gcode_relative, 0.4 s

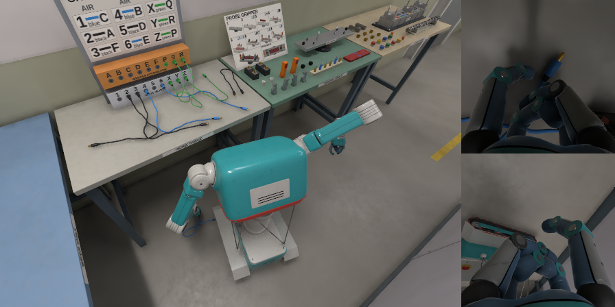R 164 -595 507, -28 -1 -96, -94 18 28, 0, tips 0 18 95, 15 0 123, 0 -16 66, -15 0 123. L 271 331 38, 27 -14 -95, 85 -42 31, 0, tips 0 -18 95, 15 0 123, 0 16 67, -15 0 123. Base. Camera -453 334 1597, 59 -21 -78, -32 -95 1

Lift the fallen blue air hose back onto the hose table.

T2 G91 G1 X1.2 Y-0.2 Z-1.1
